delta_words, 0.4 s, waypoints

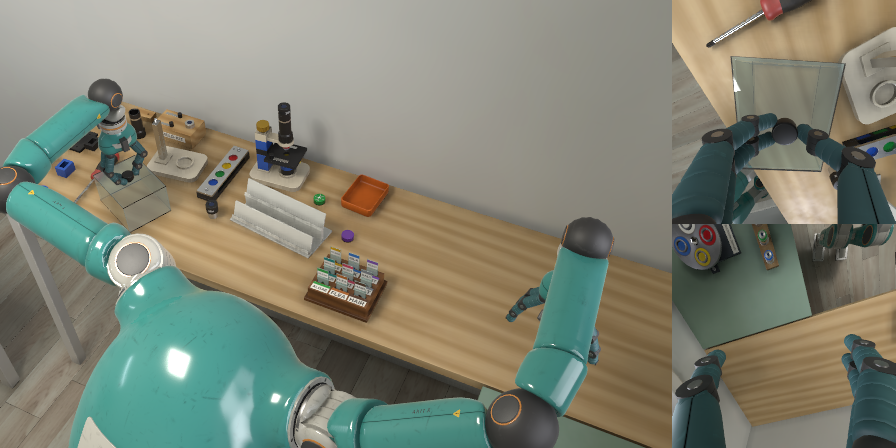R 377 1060 746, 0 100 0, -77 0 63, 126, tips 0 -75 146, 12 74 147, -12 74 147. L -491 1235 1324, 0 100 1, 75 -1 66, 20, tips 0 22 145, 12 -15 146, -12 -16 146. Base. Camera 2140, 1 73 69, 100 -1 0

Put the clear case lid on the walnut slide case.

R right 0 L up 34 ccw 1 close 15t500487496i500511496m500510497 B500500500
